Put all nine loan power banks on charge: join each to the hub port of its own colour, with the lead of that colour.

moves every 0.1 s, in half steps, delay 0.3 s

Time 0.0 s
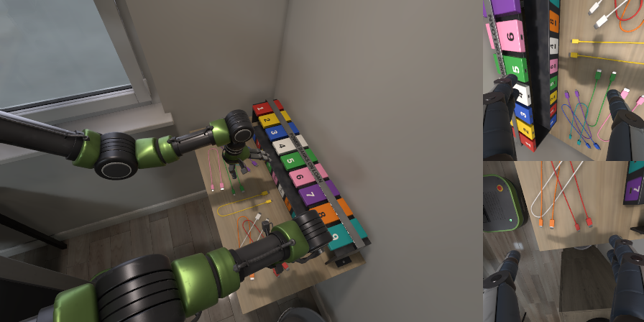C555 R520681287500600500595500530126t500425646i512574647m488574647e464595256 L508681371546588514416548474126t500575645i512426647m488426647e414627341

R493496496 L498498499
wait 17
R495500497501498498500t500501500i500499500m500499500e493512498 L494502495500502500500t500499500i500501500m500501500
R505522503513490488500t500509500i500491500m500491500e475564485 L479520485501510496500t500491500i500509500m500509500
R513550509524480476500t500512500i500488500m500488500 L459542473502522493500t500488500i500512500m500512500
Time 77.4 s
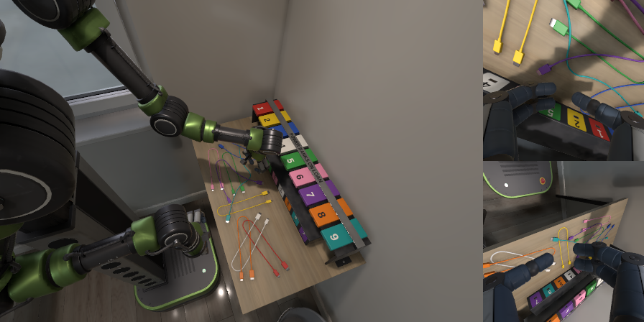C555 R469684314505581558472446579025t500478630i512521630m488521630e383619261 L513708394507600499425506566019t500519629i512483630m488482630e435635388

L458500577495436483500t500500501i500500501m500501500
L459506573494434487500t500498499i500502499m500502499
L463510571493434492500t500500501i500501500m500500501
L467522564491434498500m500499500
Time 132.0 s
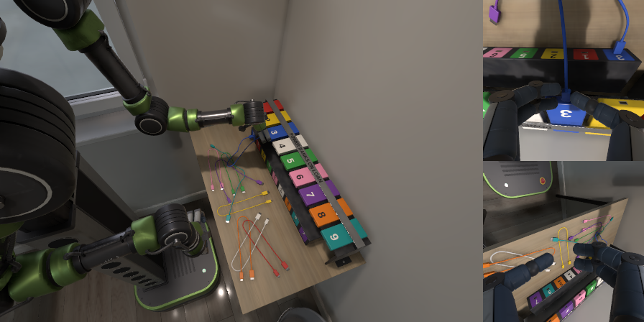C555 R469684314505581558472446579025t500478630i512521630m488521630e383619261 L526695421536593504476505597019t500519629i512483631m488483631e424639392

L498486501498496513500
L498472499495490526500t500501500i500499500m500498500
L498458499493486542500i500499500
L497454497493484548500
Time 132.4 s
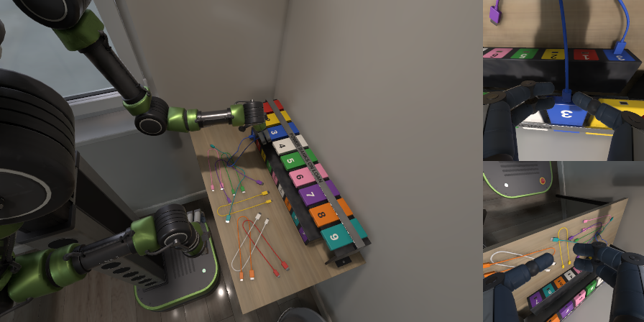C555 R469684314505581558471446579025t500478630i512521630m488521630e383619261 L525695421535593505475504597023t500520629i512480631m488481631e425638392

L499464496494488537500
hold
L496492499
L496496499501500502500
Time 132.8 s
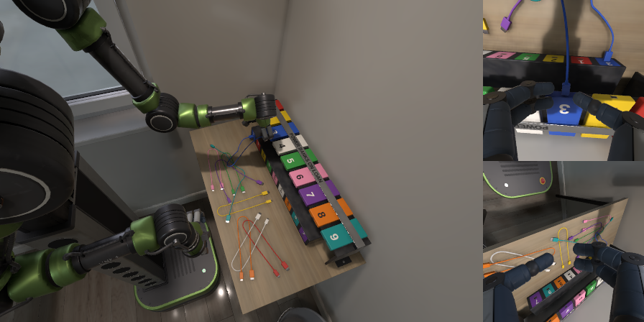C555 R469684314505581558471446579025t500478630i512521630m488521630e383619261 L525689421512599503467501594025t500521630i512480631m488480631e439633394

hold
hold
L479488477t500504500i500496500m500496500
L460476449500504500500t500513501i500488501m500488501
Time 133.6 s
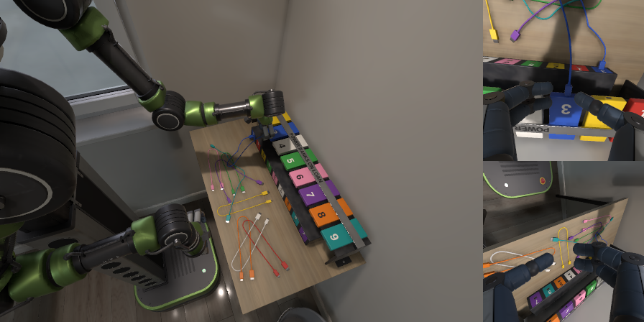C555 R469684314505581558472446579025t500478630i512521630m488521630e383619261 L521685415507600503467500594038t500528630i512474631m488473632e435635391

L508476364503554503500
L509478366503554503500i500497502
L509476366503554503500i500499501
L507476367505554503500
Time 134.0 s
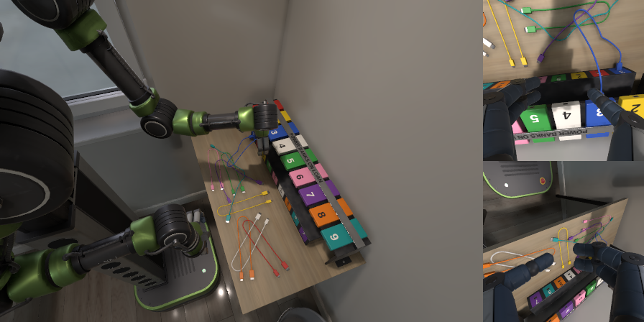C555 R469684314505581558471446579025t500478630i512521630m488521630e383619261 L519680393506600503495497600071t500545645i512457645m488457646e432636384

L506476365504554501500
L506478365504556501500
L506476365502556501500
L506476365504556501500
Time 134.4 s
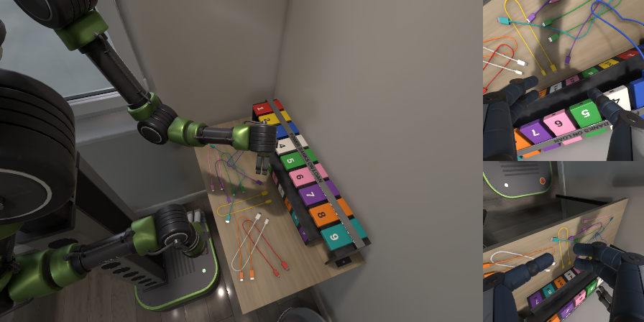C555 R469684314505581558471446579025t500478630i512521630m488521630e383619261 L521676369505600505528494596072t500545646i512456647m488456646e433635377

L507478367504554499500
L507478369504554499500
L506478377502550499500
L504480393502544499500
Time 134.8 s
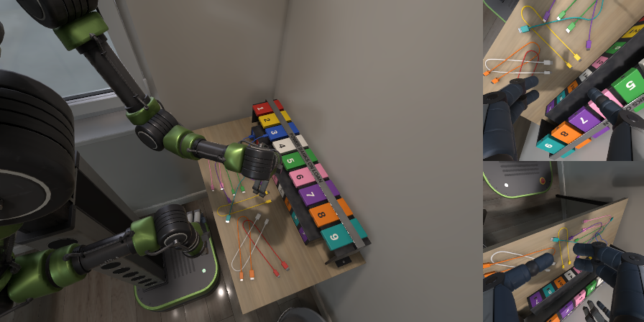C555 R469684314505581558471446579025t500478630i512521630m488521630e383619261 L522672345506600506559491581072t500545646i512456647m488456646e436632369

L502486430502528499500
L501492466
L498498494
hold
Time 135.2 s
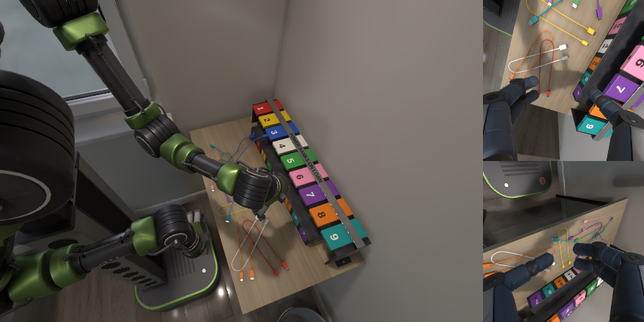C555 R469684314505581558471446579025t500478630i512521630m488521630e383619261 L524669323508599507579490560072t500545646i512456647m488456646e438629361

hold
hold
hold
hold
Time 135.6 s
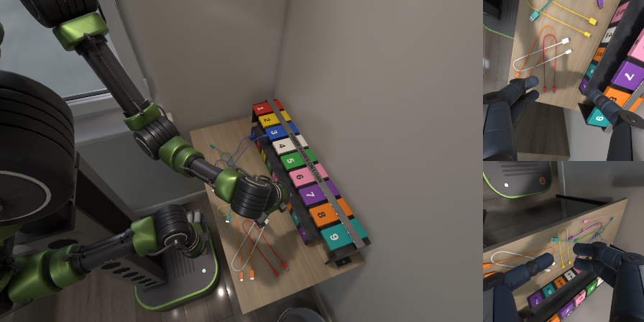C555 R469684314505581558471446579025t500478630i512521630m488521630e383619261 L524668321508599507581489557072t500545646i512456647m488456646e438629360

L497498503
hold
hold
hold
B500499500
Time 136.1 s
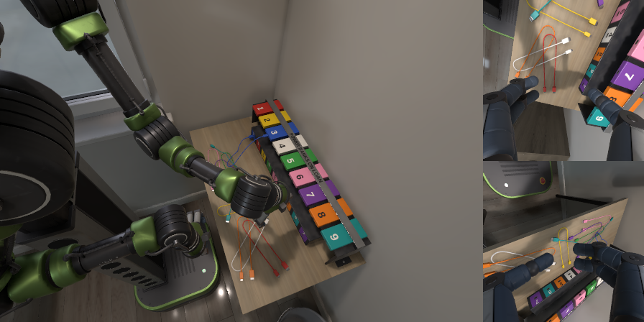C555 R469684314505581558472446579025t500478630i512521630m488521630e383619261 L524668321508599507581489557072t500545646i512456647m488456646e438629360

B500492500
B500479500
B500465500
B500456500
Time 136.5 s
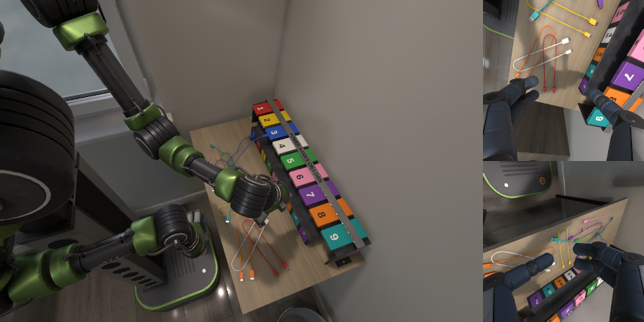C555 R469684313505581558471446579025t500478630i512521630m488521630e383619260 L524668321508599506581490558072t500545646i512456647m488456646e438629359

B500453500
B500457501
B501468501
B501483500
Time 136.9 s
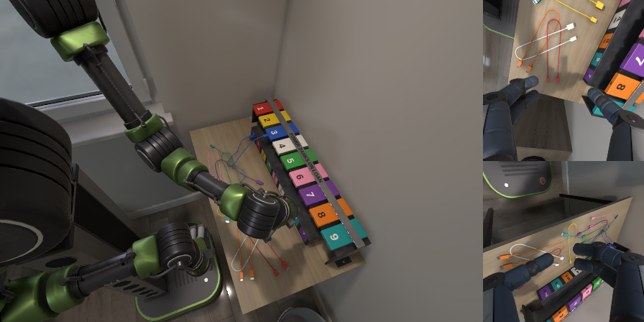C555 R475684296505581558472446579025t500478630i512521630m488521630e389619245 L530668304508599507581489557072t500545646i512456647m488456646e444629343

hold
hold
hold
hold
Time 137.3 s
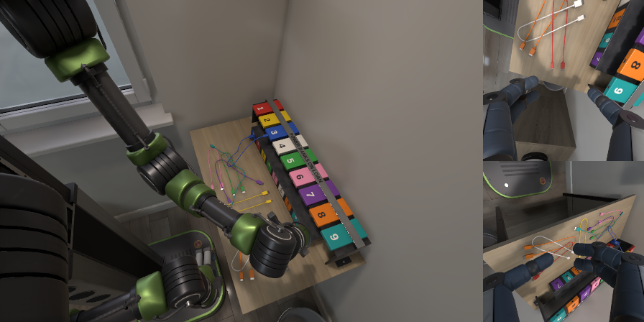C555 R479684287505581558472445579025t500478630i512521630m488521630e393619233 L534668295508599507581489558072t500545646i512456647m488456646e447629335

hold
hold
hold
hold
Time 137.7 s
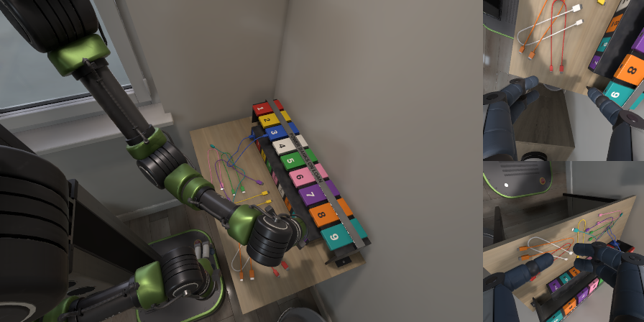C555 R478684289505581558471446579025t500478630i512521630m488521630e392619236 L533668297508599506581490558072t500545646i512456647m488456646e447629335

hold
hold
hold
hold
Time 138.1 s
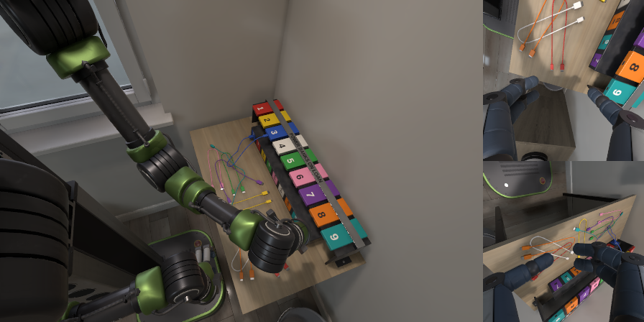C555 R479684288505581558471446579025t500478630i512521630m488521630e392619235 L533668296508599507581489558072t500545646i512456647m488456646e447629335

R498504501 L498504499
R498516501e500518500 L498516501e500518500
R498534501e500536500 L499534502e500536500
R499550502e501550502 L499550502e500550500
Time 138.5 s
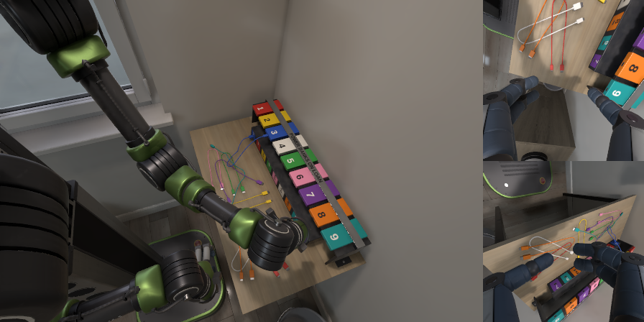C555 R478684288505581558471446579025t500478630i512521630m488521630e392619236 L533668296508599507581489558072t500545646i512456647m488456646e447629335

R499558502e502552499 L499558502e498552501
R499560502e500552500 L498558501e498552501
R498554501e500552500 L498552501e500552500
R498540501e498550501 L496540501e500552500
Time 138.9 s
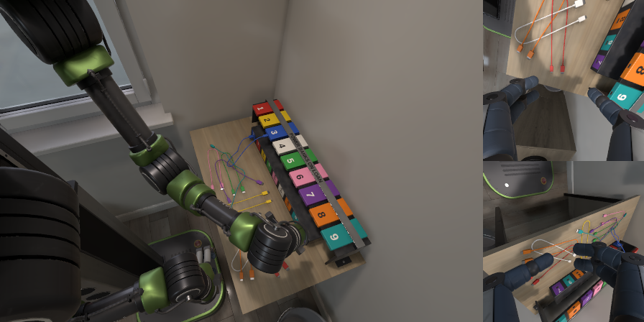C555 R478692288505581558471446579025t500478630i512521630m488521630e392626236 L533676296508599507581489558072t500545646i512456647m488456646e447636335

Re498534499 Le502534499
L499506502
hold
L499500502
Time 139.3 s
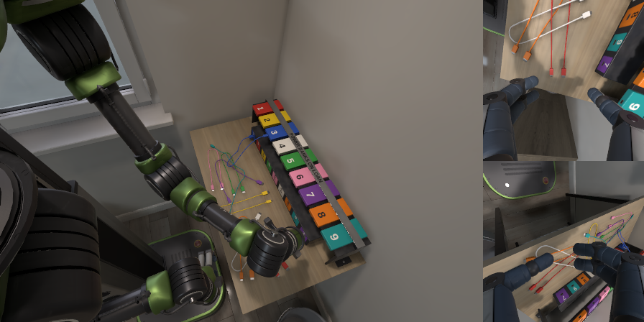C555 R479700288505581558471446579025t500478630i512521630m488521630e392634236 L533684296508599507581489558072t500545646i512456647m488456646e447645335

hold
hold
L507530504
L519562507
L529590512
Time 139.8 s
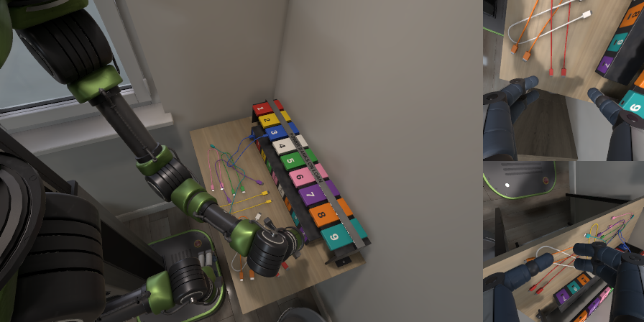C555 R478700288505581558471446579025t500478630i512521630m488521630e392635236 L533684296508599507581489558072t500545646i512456647m488456646e448645335

L535602513
L535606513
L531604512
L524592510498500499500
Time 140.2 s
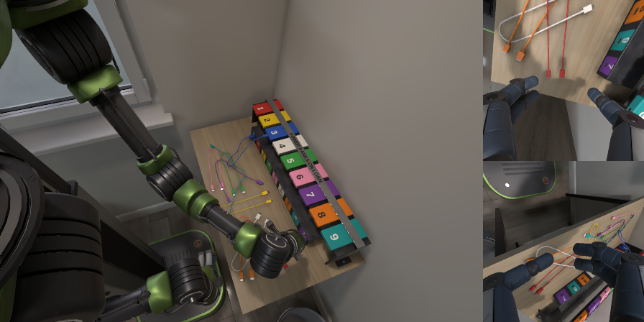C555 R478700288505581558471446579025t500478630i512521630m488521630e392635236 L537695297508599507581490558072t500545646i512456647m488456646e450644335

L514580506
L507564504
L501552504
L499534502
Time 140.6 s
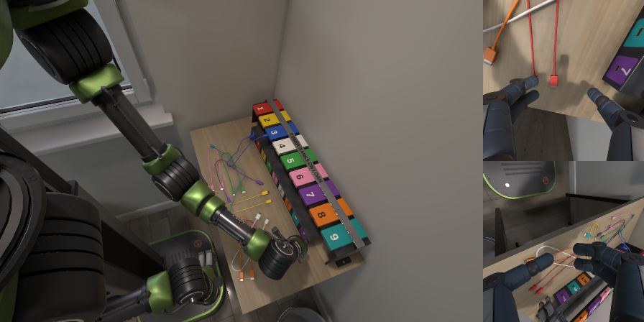C555 R479700288505581558471446579025t500478630i512521630m488521630e392635236 L543713299508599506581490558072t500545646i512456647m488456646e455640333

L496522499
L490510495
L485504490
L480500487
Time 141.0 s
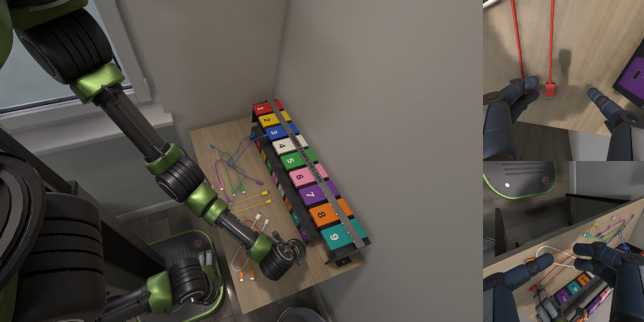C555 R479700288505581558471446579025t500478630i512521630m488521630e392635236 L543722299508599506581490558072t500545646i512456647m488456646e458638332

L477500486
L475500486
L478500488t500497495i500503494m500504494
L486496494498500501500t500488484i500511484m500512484
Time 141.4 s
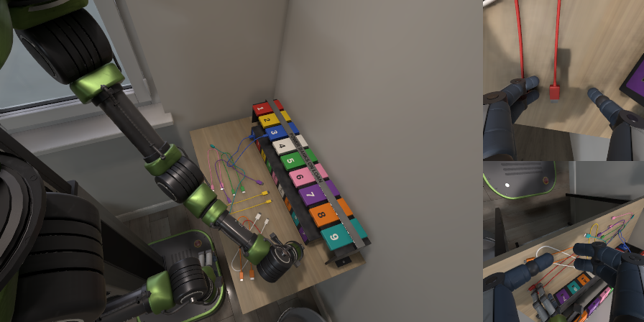C555 R479700288505581558471446579025t500478630i512521630m488521630e392635236 L541723297508599506581490558072t500545646i512457647m488456646e456639331

L493490498497500503500i500511485
L499484502497500505500t500489488i500510489m500510489
L501484504495500506500t500489495i500510496m500510496
L501486504495500506500t500489499i500510499m500510499
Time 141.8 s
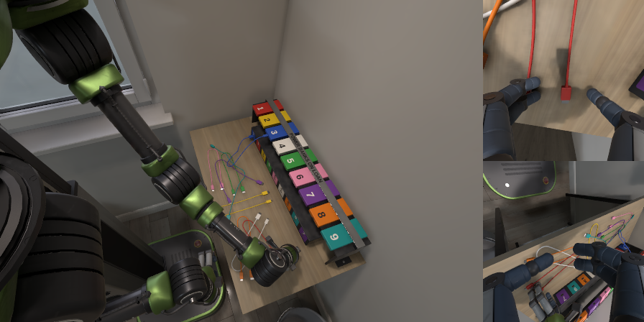C555 R479700288505581558471446579025t500478630i512521630m488521630e392635236 L538723295508600505581490558056t500538638i512465638m488465637e454640332

L501486504495500506500t500495500i500505500m500505500
L501486504497500505500t500495500i500505500m500505500
L501484504497500505500t500498499i500502500m500501500
L503484503495500506500t500497500i500503500m500502500
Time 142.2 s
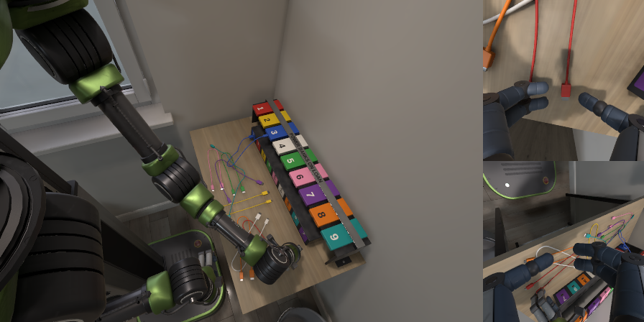C555 R479700288505581558471446579025t500478630i512521630m488521630e392635236 L538720295505600503581495558032t500525630i512476631m488476630e454641333

L501486504495500506500t500498499i500501499
L501490504t500500501i500501500m500500501
L499494502t500500501m500501500
Lt500500501
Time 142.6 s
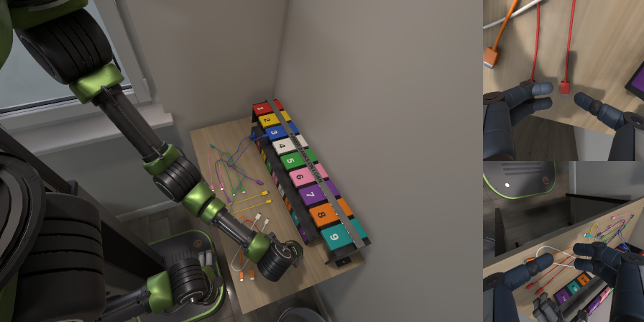C555 R479700288505581558471446579025t500478630i512521630m488521630e392635236 L539718296501600501581499558026t500522629i512479631m488478630e455640333

hold
Lt500500499
L498500501
L499512502500498500500
L501526502
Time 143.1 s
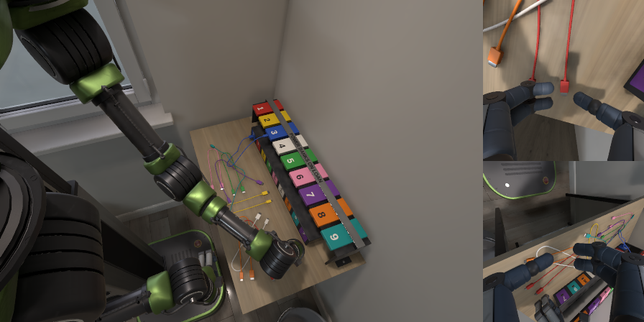C555 R479700288505581558471446579025t500478630i512521630m488521630e392635236 L539717296500600500581500558025t500522630i512479631m488479631e455640334

L501536502500496500500
L500538500500496500500
L498536501
L498534501
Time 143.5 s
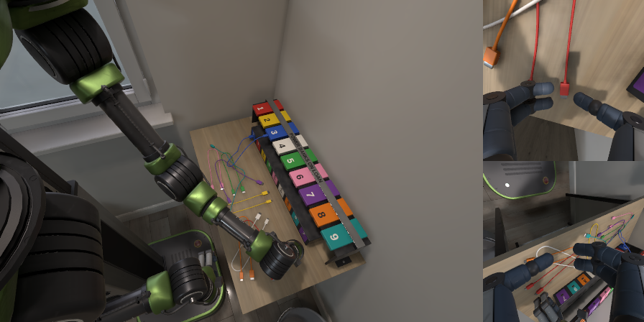C555 R479700288505581558471446579025t500478630i512521630m488521630e392635236 L539721296500600500581500559025t500522629i512479631m488479631e457639332

L498530501
L499526502
hold
L496510501
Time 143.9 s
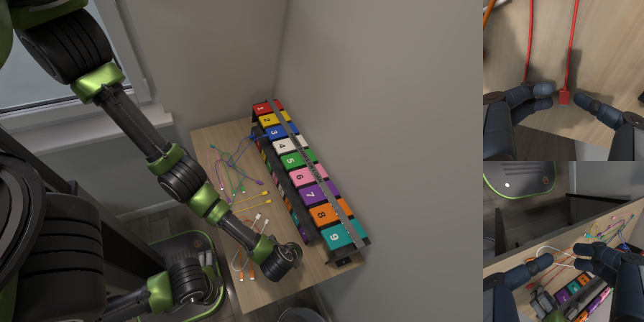C555 R479700288505581558471446579025t500478630i512521630m488521630e392635236 L539727296499600500580500560025t500522629i512479631m488479631e461636330

Lt500498502i500504500m500504500
Li500505500m500505500
Lt500497501
Lt500497501i500505500m500505500
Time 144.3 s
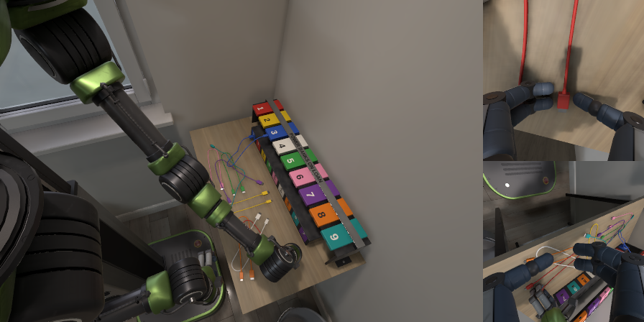C555 R478700288505581558471446579025t500478630i512521630m488521630e392635236 L540728296500600500580500560024t500521628i512480630m488480630e462634329

R498500501 Lt500497501i500505500m500505500
hold
Lt500497502i500504501m500504501
Lt500502502i500504501m500499501
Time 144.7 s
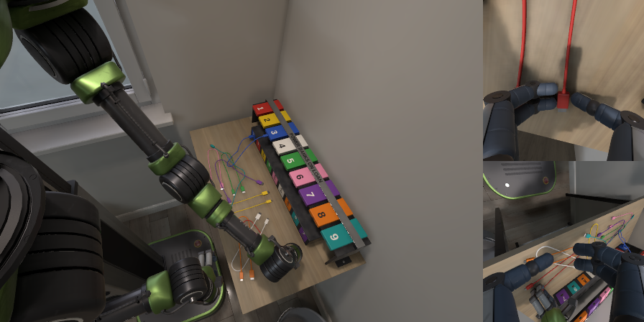C555 R478700288505581558471446579025t500478630i512521630m488521630e392635236 L540728296501600500580499560014t500517628i512486630m488486630e462634329

Li500505500m500499500
Li500505500
Li500505500
Li500505500
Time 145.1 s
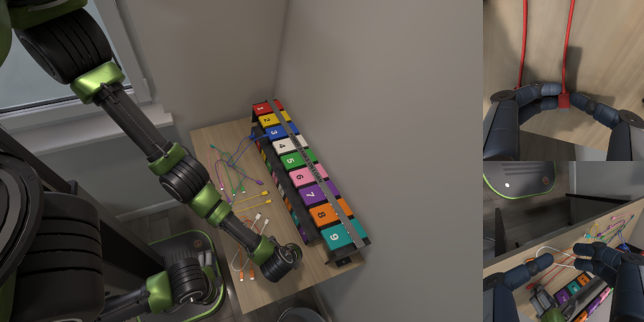C555 R478700288505581558471446579025t500478630i512521630m488521630e392635236 L540728296500600500580500560011t500517628i512490631m488487631e462634329

L495508504i500505500
Li500505500
Li500505500
Li500506499
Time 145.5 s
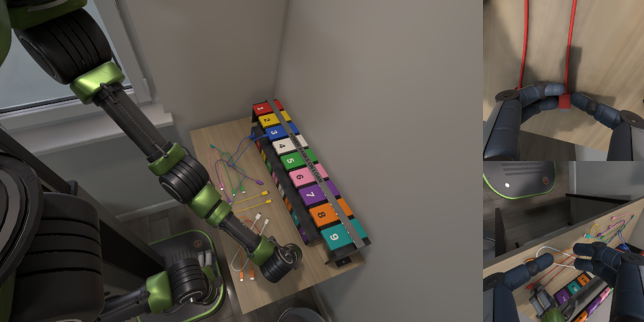C555 R478700288505581558471446579025t500478630i512521630m488521630e392635236 L540728296500600500580500560011t500518628i512494631m488486630e462634329

Lt500499501i500502499m500501500
Lt500497499i500503498m500503499
hold
Lt500497499
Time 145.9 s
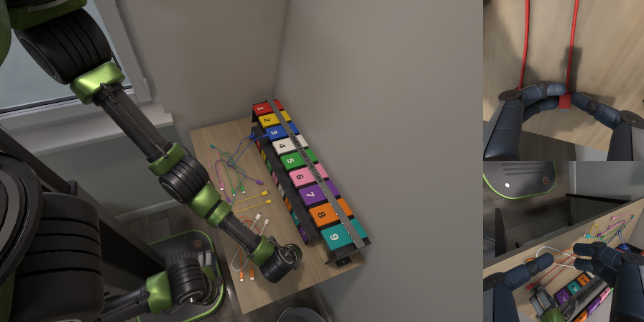C555 R478700288505581558471446579025t500478630i512521630m488521630e392635236 L539728296500600500580500560010t500518628i512496631m488486630e462634329

hold
hold
L495500504t500495498i500505497m500504498
L495494504t500492497i500507496m500506497
L495486504
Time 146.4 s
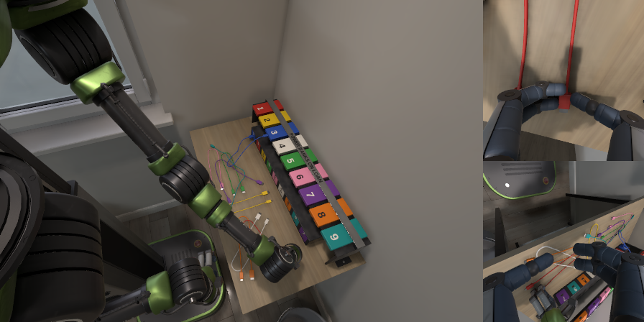C555 R478700288505581558471446579025t500478630i512521630m488521630e392635236 L540728296500600500580500560009t500517628i512495630m488487630e462634329

L497480503
L496476501t500493497i500508496m500506497
L499472502500498500500
L497462511500490500500
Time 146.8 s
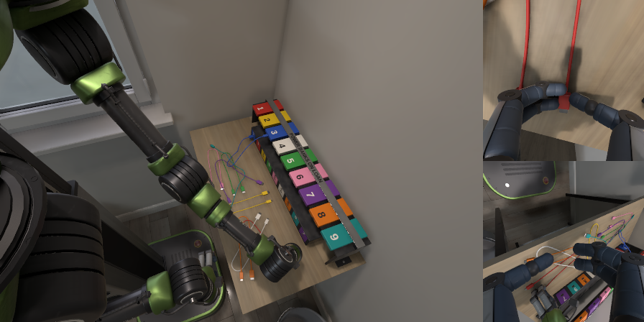C555 R479700288505581558471446579025t500478630i512521630m488521630e392635236 L539727296500600500580500560007t500516627i512495630m488488630e460636330

L497456524500482500500
L497444538500472500500m500507497
L496436551500466500500
L493428569500460500500
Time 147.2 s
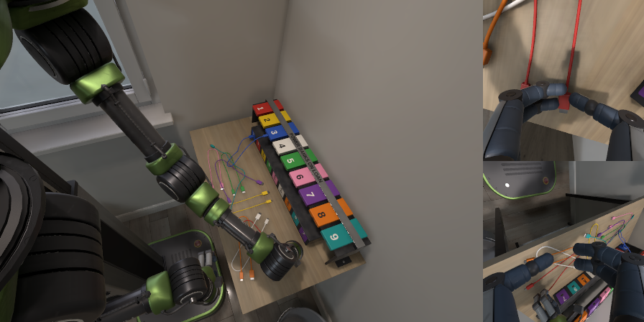C555 R478700288505581558471446579025t500478630i512521630m488521630e392635236 L539721298500600500577500564007t500516627i512496631m488488630e457639333

R501502502498498501500 L491424582500456500500
R516516506485484500500 L489422591500454500500
R535532513473468500500 L488424595500454500500
R550542521462456499500 L490428599501456502500
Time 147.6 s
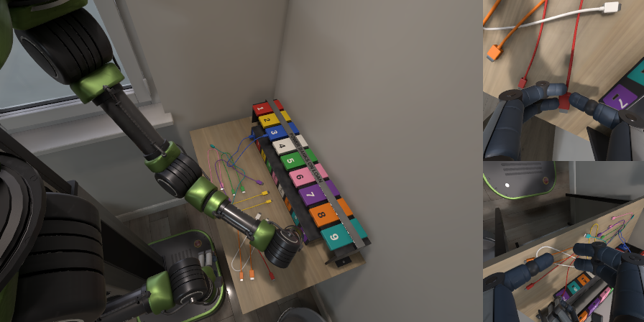C555 R478700288505581558471446579025t500478630i512521630m488521630e392635236 L538709308500600500560500580007t500516627i512496631m488488630e454643339

R554542526459454495500 L492432600502456501500
R555538532458452492500 L492434600502456501500
R554534536459452489500 L491436597502458499500
R551530539461454487500 L488442587500462500500
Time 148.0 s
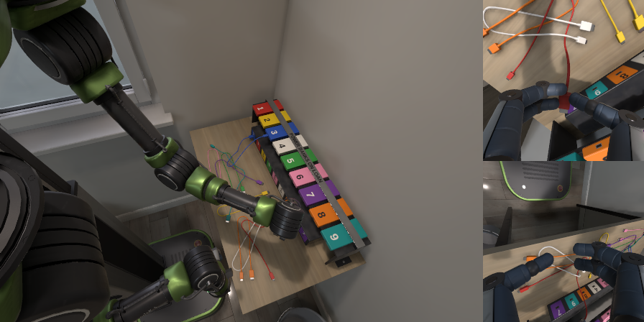C555 R486707291494591541453461579025t500478630i512521630m488521630e409645234 L537696325500600499536501593007t500516627i512496631m488488630e452646345

R550528542462454484500 L489452574500468500500
R549524546465454481500 L491468548501480502500
R549522546467458480500
R545520541479472485500
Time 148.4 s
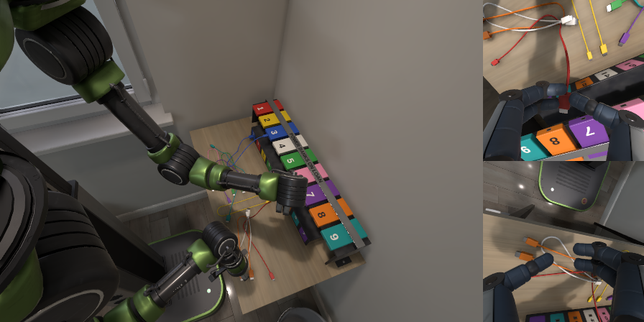C555 R495713296493599516429484569025t500478630i512521630m488521630e427652238 L535686341501600499513501599007t500516627i512496631m488488630e452647351

R539518532489486493500
R525510520
R509504510
hold
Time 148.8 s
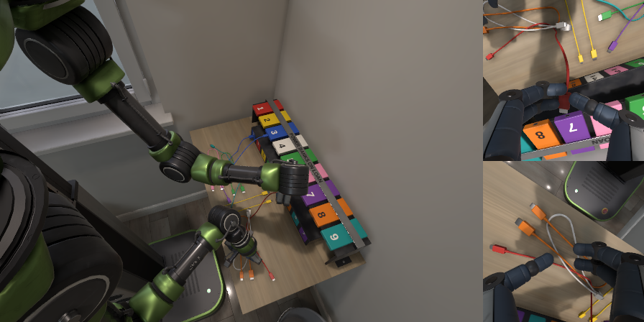C555 R504717303500600500416500555025t500478630i512521630m488521630e437655245 L535684344500600500509500600007t500516627i512496631m488488630e453647351

hold
hold
hold
hold
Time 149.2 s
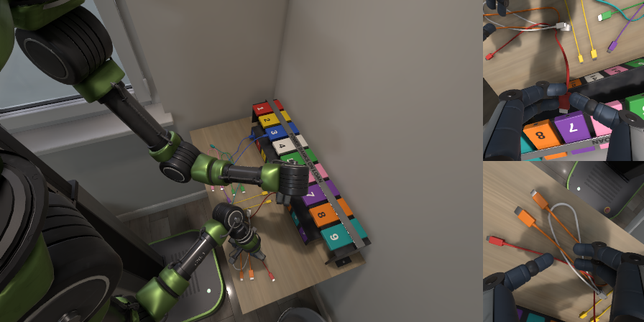C555 R505718305500600500416500555025t500478630i512521630m488521630e438656247 L535684344500600500509500600007t500516627i512496631m488488630e453647351

hold
R496498501
hold
hold
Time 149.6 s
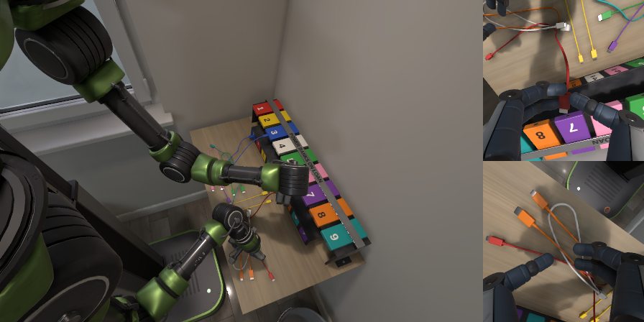C555 R505718305500600500416500555025t500478630i512521630m488521630e438656247 L535684344500600500509500600007t500516627i512496631m488488630e453647351

hold
hold
hold
hold
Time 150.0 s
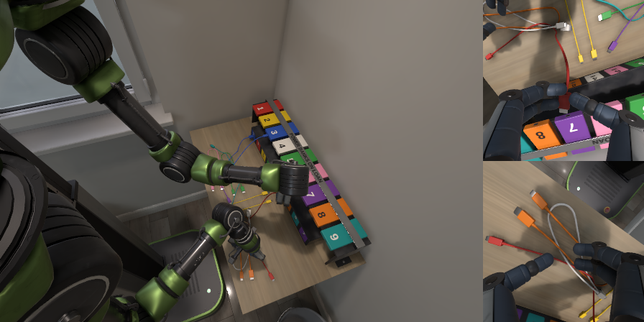C555 R505718305500600500416500555025t500478630i512521630m488521630e438656246 L535684344500600500509500600007t500516627i512496631m488488630e453647351

R498502501t500501500i500499500m500499500
R494516508t500502499
R490530515t500505498i500497499m500497499
R490538515t500502499i500499500m500499500
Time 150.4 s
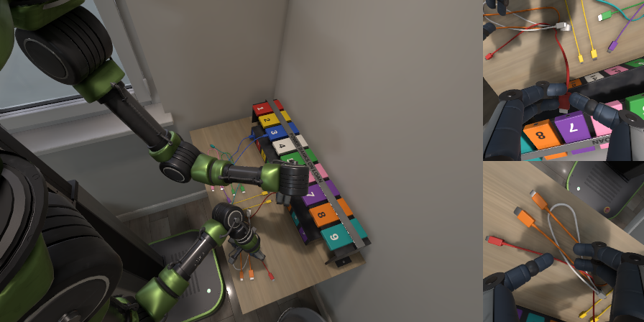C555 R505718305500600500416500555025t500478630i512521630m488521630e438656246 L535684344500600500509500600007t500516627i512496631m488488630e453647351

R494536508t500504498i500496499m500496499
R496528501t500500501i500499500m500499500
R498520501t500504499i500497499m500497499
R498512501t500498502i500500501m500500501
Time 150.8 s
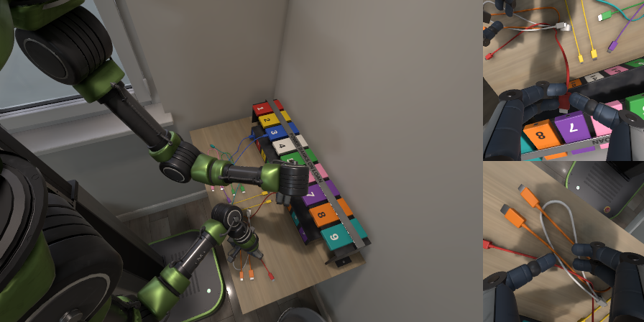C555 R504724307500600500416500555020t500482628i512519630m488519630e439656247 L535684344500600500509500600007t500516627i512496631m488488630e453647351

R498506501
Ri500501501m500501501
hold
hold
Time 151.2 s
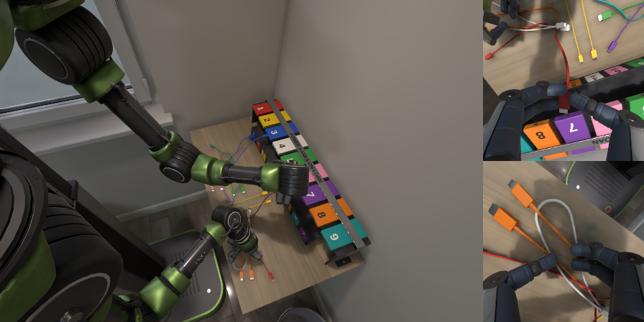C555 R504727307500600500416500555018t500482629i512517630m488517630e439656248 L535684344500600500509500600007t500516627i512496631m488488630e453647351

R500502500
L499496502499498498500
R498502501 L495484518498496492500
R498502501t500498501 L492468538497492484500
